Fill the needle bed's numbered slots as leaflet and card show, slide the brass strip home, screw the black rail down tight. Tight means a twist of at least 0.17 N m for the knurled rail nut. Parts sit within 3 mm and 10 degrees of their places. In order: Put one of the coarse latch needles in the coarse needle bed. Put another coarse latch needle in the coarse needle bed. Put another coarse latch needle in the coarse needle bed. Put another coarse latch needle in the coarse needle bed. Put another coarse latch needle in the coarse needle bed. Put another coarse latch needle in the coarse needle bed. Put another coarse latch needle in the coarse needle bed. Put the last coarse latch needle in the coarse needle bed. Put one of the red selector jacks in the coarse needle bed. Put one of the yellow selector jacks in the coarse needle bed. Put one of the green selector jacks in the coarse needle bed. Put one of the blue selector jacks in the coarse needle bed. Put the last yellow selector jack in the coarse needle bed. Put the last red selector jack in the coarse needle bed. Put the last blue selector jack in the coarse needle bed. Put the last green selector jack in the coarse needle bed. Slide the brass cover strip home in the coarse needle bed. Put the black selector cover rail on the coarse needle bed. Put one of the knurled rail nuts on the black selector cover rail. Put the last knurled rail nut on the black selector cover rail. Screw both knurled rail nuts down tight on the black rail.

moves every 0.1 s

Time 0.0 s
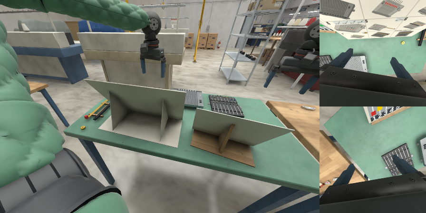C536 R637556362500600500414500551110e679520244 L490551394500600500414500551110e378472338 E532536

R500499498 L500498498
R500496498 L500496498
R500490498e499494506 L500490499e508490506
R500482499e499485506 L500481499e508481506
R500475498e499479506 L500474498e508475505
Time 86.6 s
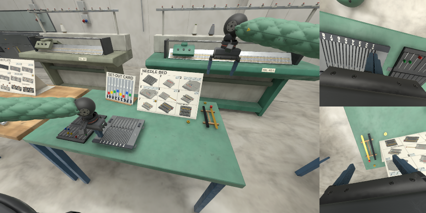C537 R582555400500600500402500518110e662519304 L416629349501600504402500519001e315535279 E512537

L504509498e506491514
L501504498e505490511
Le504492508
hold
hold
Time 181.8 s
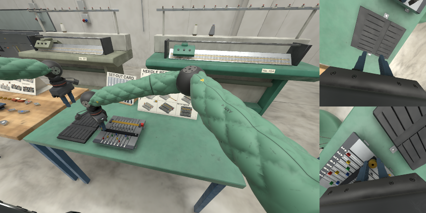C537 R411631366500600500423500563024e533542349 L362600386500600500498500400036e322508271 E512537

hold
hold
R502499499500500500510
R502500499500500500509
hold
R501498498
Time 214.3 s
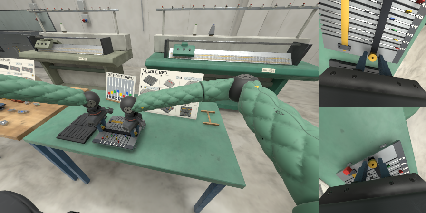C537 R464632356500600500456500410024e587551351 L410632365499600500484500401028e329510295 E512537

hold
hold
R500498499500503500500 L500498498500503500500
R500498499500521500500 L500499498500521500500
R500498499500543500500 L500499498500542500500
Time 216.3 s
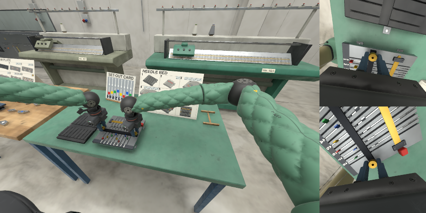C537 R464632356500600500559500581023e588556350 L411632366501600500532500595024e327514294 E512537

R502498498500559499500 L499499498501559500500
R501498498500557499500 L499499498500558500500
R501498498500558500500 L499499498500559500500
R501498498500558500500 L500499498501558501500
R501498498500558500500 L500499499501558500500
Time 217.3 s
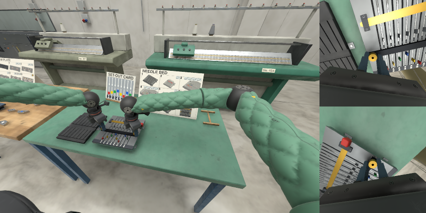C537 R464632356500600500556500417023e589563350 L410632365500600500578500437024e326515293 E512537

hold
hold
R500498498500499500510 L500498498500500500510
R500498498500499500508 L500498498500500500508
hold
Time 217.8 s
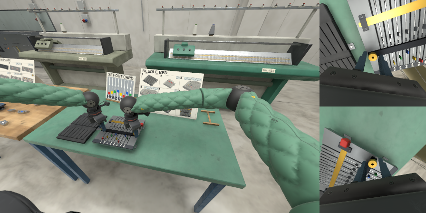C537 R464632356500600500555500417031e589563350 L410632365500600500577500436031e326515293 E512537

R501499499
L501499499500499500500
R502499499500484500500 L501499499500483500500
R501499499500461500500 L501498499500461500500
R501498499500446500500 L500497499500446501500
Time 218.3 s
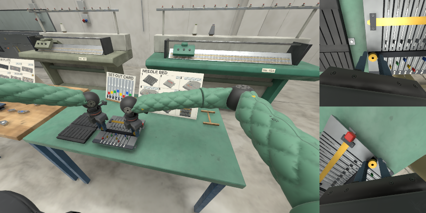C537 R464632356500600500581500441031e589562350 L410632365500600500594499467032e326515293 E512537

R501498499500442500500 L500498498500442501500
R501498499500442500500 L500498498500442500500
R501499499500442500500e497495501 L501498499500442500500
R500499499500442500500 L500498499500442500500
R500498499500442500500 L501498498500442500500
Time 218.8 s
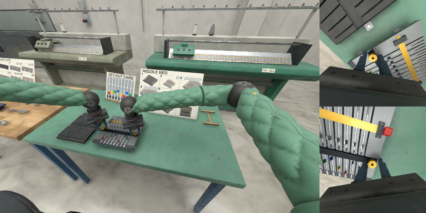C537 R464632356501600500592499540031e588559350 L410632365501600500576500565032e327514294 E512537

R501498499500441500500 L500498498500441500500e502502505
R501498499500443500500 L500498499500443501500
R501499499500442500500 L500498499500442501500
R500499498500442500500 L501498498500442500500
R501498498500442500500 L501498498500442500500
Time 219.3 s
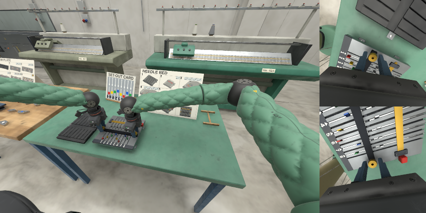C537 R464632356500600501511499599031e588556350 L410632365500600500482500598032e327514294 E512537

R501498499500442500500 L500498498500442500500
R501498499500443500500 L500498499500443500500
R500499499499442500500 L501498499500442500500
R500499499499442500500 L501498499500442500500
R501499499500443500500e496498501 L500498498500443500500e504500506
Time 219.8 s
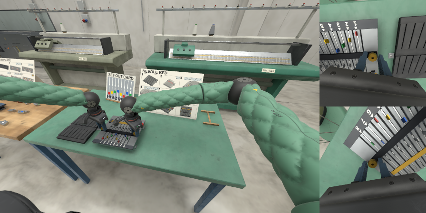C537 R464632356500600500421500561031e588554351 L410632366500600500406500535032e327513294 E512537

R501498498500442501500 L500499498500441500500
R500498498500443500500 L501498498500443500500
R501498499500442500500 L501498499500443500500
R501498499500442500500 L500498499500443500500
R501498499500443500500 L500498499500443500500
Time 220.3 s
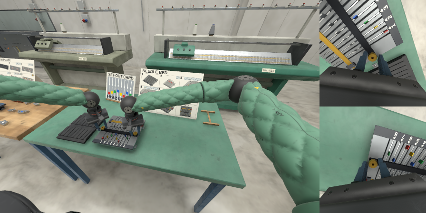C537 R464632356500600500407500462031e588552351 L410632365500600500422500437032e328512294 E512537

R500499499500444500500 L501498498500443500500
R501499499500443500500e495498501 L501498498500442500500
R501498499500455500500 L500498498500455500500
R501498499500476500500 L500498499500477501500
L500498499501494501500
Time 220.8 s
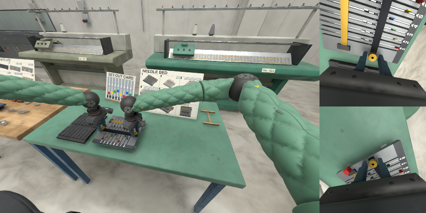C537 R464632356500600500456500410031e587550351 L410632366500600500484499401032e329511295 E512537

hold
L501498498500500500500
hold
hold
R501498498500500500468 L500499499500500500468
hold
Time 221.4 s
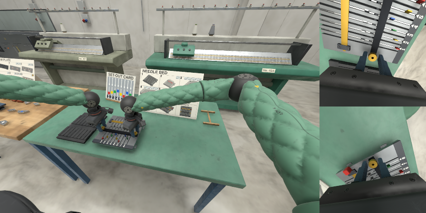C537 R464632356500600499455500410031e587550351 L410632365500600500484500401032e329510295 E512537

hold
hold
hold
hold
R501499499500513500500 L501498498500513500500
R501499499501535500500 L500498498500535500500
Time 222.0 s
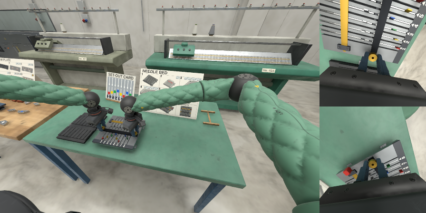C537 R464632356500600499450500414023e587551351 L410632366500600500478500403024e329510295 E512537

R501499499501550500500 L500498498500551500500
R501499499500556500500 L500498498500557500500
R501499500500559500500 L500498498500559500500
R501499500500559500500 L500498498500559500500
R501499500500557500500 L500498498500557500500
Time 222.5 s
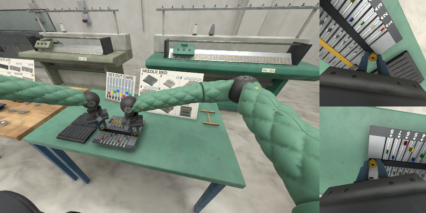C537 R464632356500600499400500494023e588553351 L410632366500600500406500465024e328512295 E512537

R501499500501557500500 L500498498500557500500
R502499500501557500500e497503501 L500498498500558500500
R502499500500557500500 L500498497500558500500
R502499500500558500500 L500498497500559500500
R502499500500558499500 L500498498500558500500
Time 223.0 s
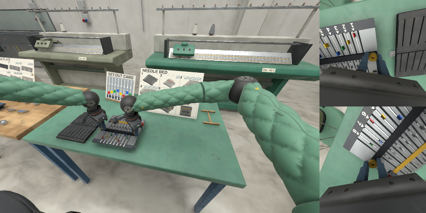C537 R464631356499600500443500582023e588553350 L411631366500600501422500562024e327513293 E512537

R502499499500558499500 L499498498500558500500
R502499499500558499500 L499498498500558500500
R502499499500558499500 L499498498500559501500
R502499499500559499500 L499498498500559501500
R502499499500558500500 L499498498500558501500
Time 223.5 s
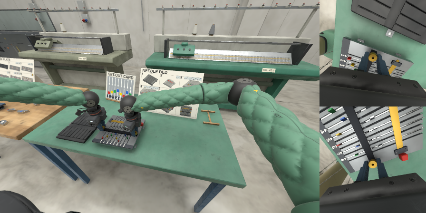C537 R463631356500600500542500591023e588556350 L411631365501600500514500599024e327514293 E512537

R502499499500558500500 L499498498500558501500
R502499498500558500500 L499498498500558501500
R502499498500558500500 L499498498500558500500
R502499498500558500500e498506500 L499498499500558500500
R502499498500558500500 L499498499501558500500
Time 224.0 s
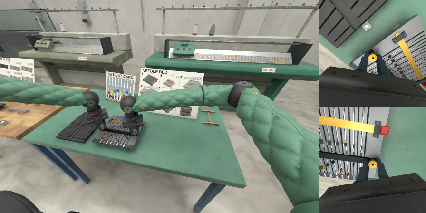C537 R464631356500600500600500510023e589559350 L411632365501600499592500539024e326515293 E512537

R502499498500558500500 L500498499501559500500
R501499498499557500500 L500498499501558500500
R501499498499558500500 L500498499500559500500
R501499498500548500500 L500498499500549500500
R501499498500527500500 L500498499500527500500
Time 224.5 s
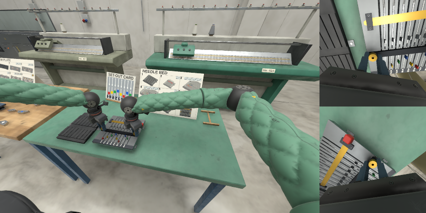C537 R464632356500600500562500422023e589563350 L410632365500600499582500443023e326515294 E512537

R501499498500510500500
hold
hold
R501498499500500500500
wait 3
R501498499500499500510 L500498499501500500510
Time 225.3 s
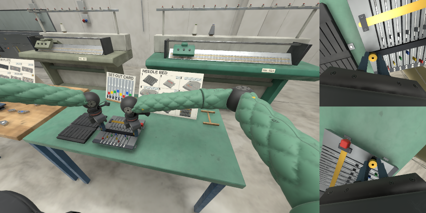C537 R464632356500600500555500416023e589564350 L410632365500600499577500437023e326515294 E512537

R501498499500500500509 L500498499501500500508
R501499499500500500500
hold
R501499498500495500500 L501498498500495500500
R501498498500476500500 L501498498500479500500
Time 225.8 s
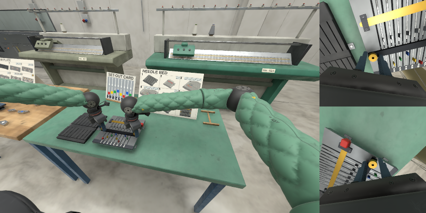C537 R464632356500600500559500420032e589564350 L410632365500600500581500441031e326516293 E512537

R501498499500458500500 L500498498500463500500
R500498499500447500500 L500498498500452500500
R500499498500444500500 L500498498500450500500
R500499498500442500500 L501498499500448500500
R501499499500443500500 L501498499500449500500
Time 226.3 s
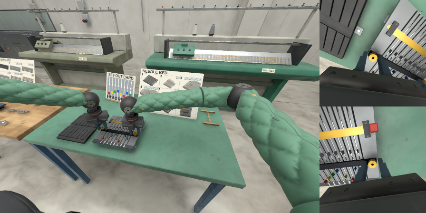C537 R464632356500600500600500503032e589561350 L410632366501600500597499523031e326515293 E512537

R501498499500442500500 L501498498500448500500
R501498499500442500500 L500498498500448500500
R501498499500442500500e497494501 L500498498500448500500
R501499499500443501500 L500498499500449500500
R500498499500443501500 L500498499499448500500
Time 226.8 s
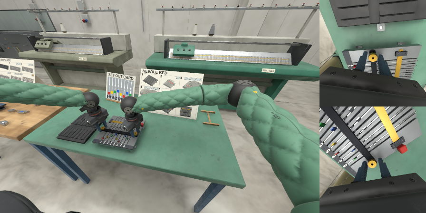C537 R464632356500600500547500588032e589557350 L410632366501600500539499592031e326515293 E512537

R500499498500443500500 L500498499499449500500
R501498499500443500500 L501498498500449500500
R501498499500442500500 L501498498500448501500
R501498499500442500500 L500498498500448501500
R501499498500442500500 L500498499500448500500
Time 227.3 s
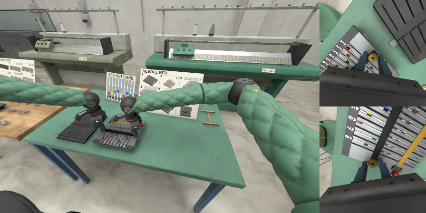C537 R464632356500600500449500586032e588555351 L410632365500600500450500587031e327514294 E512537

R501499498500443500500 L500499498500448500500
R500498499500442500500e496497501 L500498498500447500500e505499507
R500498499500443501500 L501498499500448500500
R500498499500442501500 L501498499500448500500
R501499499500442500500 L501498499500449500500
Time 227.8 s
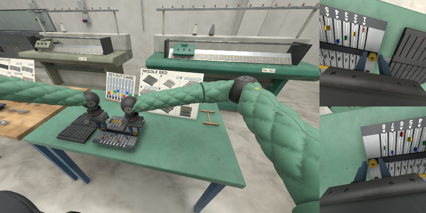C537 R464632356499600500400499499032e588553351 L410632365500600500401500511031e328512294 E512537

R501499499500443500500 L501498498500449500500
R501499499500442500500 L500498498501447500500
R501498499500443500500 L500498498501448500500
R501498498500443500500e495498501 L500498499500449500500
R501498498500458500500 L501498499500463500500
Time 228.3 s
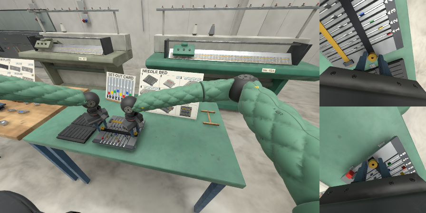C537 R464632356500600499448499414032e588551351 L410632366500600500431500428031e328512294 E512537

R501498499501482500500 L501498499500484500500
hold
R500499499500500500500
hold
R501499499500500500467 L500498498500500500468
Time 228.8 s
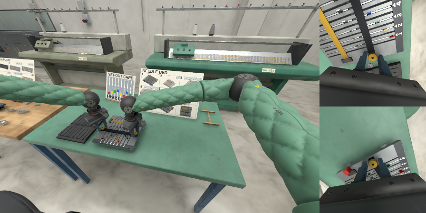C537 R464632356500600500455500411032e587550351 L410632366500600500436500423031e328511294 E512537

hold
hold
hold
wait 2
R501498499500501500500
R501498499500516500500 L500498498500513500500
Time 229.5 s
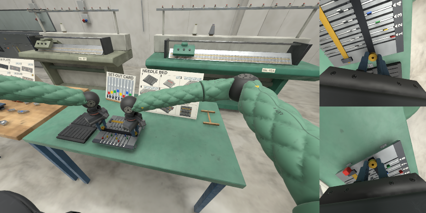C537 R464632356500600500455500411023e587550351 L410632366500600500437500423023e328512294 E512537

R501498499500538500500 L500498498500531500500
R501498499500553500500 L500499498500543501500
R501498500500556500500 L500499498500546501500
R501498500500557500500 L500499498500546500500
R501498500500556500500 L500499498500546500500
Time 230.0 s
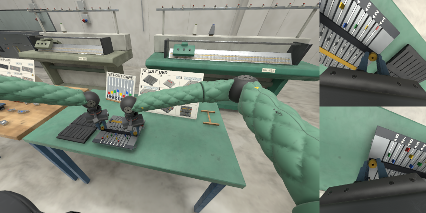C537 R464632356500600500403500476023e588552351 L410632366500600500402500481023e328512294 E512537

R501498500500556500500 L500498498500546500500
R502498500500557500500e496502501 L500498498500546500500
R502498500500557499500 L500498498500546500500
R502498500501558499500 L500498498500547500500
R502498500501558499500 L499498498500547501500
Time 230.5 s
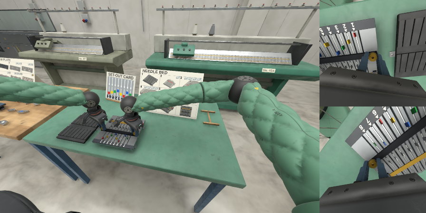C537 R464632356500600500428500570023e588553351 L411632366501600500419500559023e327513294 E512537

R502498500500557500500 L499498498500546501500
R502498499500556500500 L499498498500545501500
R502498499500556499500 L499498498500546501500
R502498499500557499500 L499498498500547501500
R502498499500557499500 L499498498500546500500
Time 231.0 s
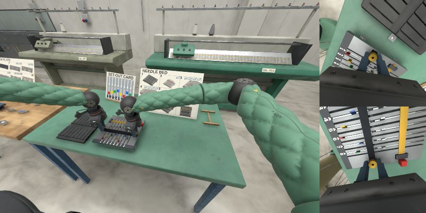C537 R464632356500600500523500597023e588556350 L411632365501600500489500599023e327514293 E512537

R502498499500556499500 L499498498500546500500
R502498499500556499500 L499498498501546501500
R502498499500557500500 L499498498501546501500
R502498499500557500500 L499498498500546501500
R502498498500556499500 L499498498500546500500
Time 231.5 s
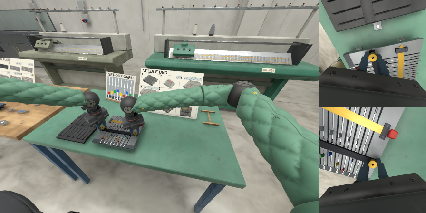C537 R464632356500600500595500532023e589559350 L411632365501600500565500576023e327515293 E512537

R502498498500550499500 L500498498500541500500
R502498498500540499500 L499498498500533500500
R502498498500530499500 L500498498500525501500
R502498498500521500500 L500498498500517501500
R502498498500512500500 L500498498500510500500
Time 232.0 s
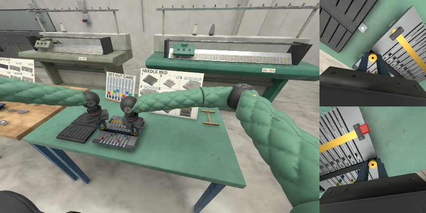C537 R464632356500600500595500468023e589561350 L411632365500600500595500532023e327515293 E512537

hold
R501498499500502499500
hold
hold
L500498498500506500500
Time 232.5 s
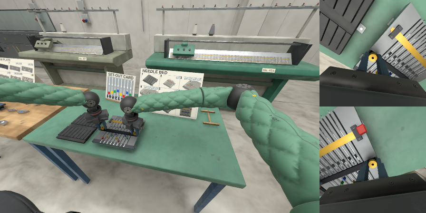C537 R464632356500600500593500463023e589561350 L411632365501600499596500528023e326515293 E512537

L500498498500513500500
L500498498500518500500
L500498498500519501500
L500498498500514501500
L500498499500507500500
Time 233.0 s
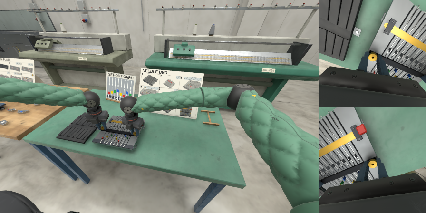C537 R464632356500600500593500463023e589561350 L411632365500600499600500504023e327515294 E512537

hold
hold
L500498499500500500500
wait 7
R502498499500500500510 L500498499500500500510
R502498499500500500509 L500498499500500500509
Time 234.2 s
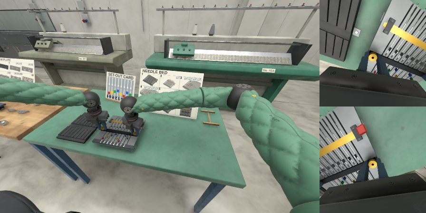C537 R464632356500600500593500463023e589561350 L411632365500600499600500502024e327515294 E512537

hold
L501498498
hold
R500492498 L500492498501501500500
R500484498 L499484499
